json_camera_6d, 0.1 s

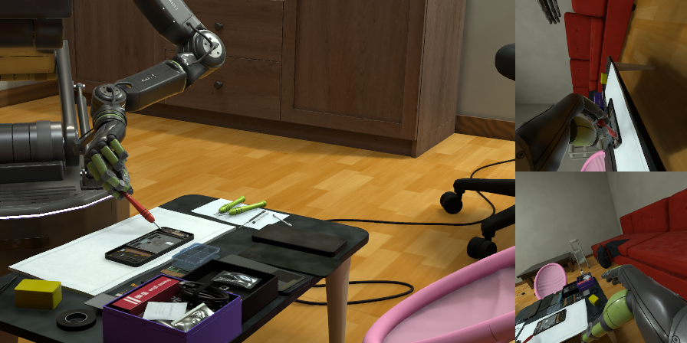R -567 -85 1221, 84 45 30, 31 5 -95, 96, tips 15 -12 123, 21 106 124, 4 106 125, -13 107 122, -28 104 102. L -242 32 1483, 58 78 -25, 45 -4 89, 0, tips 14 -42 124, 25 -58 127, 6 -50 124, -11 -43 56, -22 -42 51. Camera 796, 2 -96 -28
{"right": {"position": [-0.567, -0.085, 1.221], "rotation": [0.441, -0.892, 0.094, 0.312, 0.055, -0.948], "gripper": 0.096, "thumb": [0.015, -0.012, 0.123], "index": [0.021, 0.106, 0.124], "middle": [0.004, 0.106, 0.125], "ring": [-0.013, 0.107, 0.122], "little": [-0.028, 0.104, 0.102]}, "left": {"position": [-0.242, 0.032, 1.483], "rotation": [-0.680, 0.629, 0.376, 0.452, -0.044, 0.891], "gripper": 0.000, "thumb": [0.014, -0.042, 0.124], "index": [0.025, -0.058, 0.127], "middle": [0.006, -0.050, 0.124], "ring": [-0.011, -0.043, 0.056], "little": [-0.022, -0.042, 0.051]}}

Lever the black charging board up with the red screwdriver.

{"right": {"position": [-0.567, -0.084, 1.221], "rotation": [0.442, -0.892, 0.094, 0.312, 0.055, -0.948], "gripper": 0.096, "thumb": [0.015, -0.012, 0.123], "index": [0.021, 0.106, 0.124], "middle": [0.004, 0.106, 0.125], "ring": [-0.013, 0.107, 0.122], "little": [-0.028, 0.104, 0.102]}, "left": {"position": [-0.243, 0.033, 1.484], "rotation": [-0.675, 0.636, 0.374, 0.454, -0.043, 0.890], "gripper": 0.000, "thumb": [0.014, -0.051, 0.121], "index": [0.023, -0.049, 0.124], "middle": [0.006, -0.048, 0.123], "ring": [-0.011, -0.044, 0.056], "little": [-0.022, -0.042, 0.051]}}
